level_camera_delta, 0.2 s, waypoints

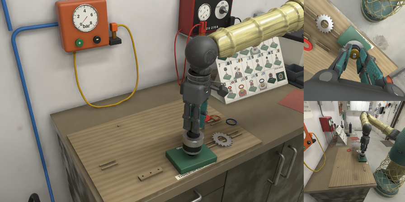R 134 500 717, 0 100 0, -57 0 -82, 25. Camera 654, 0 51 86, 100 -1 0

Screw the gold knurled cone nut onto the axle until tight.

R501501500501554500476
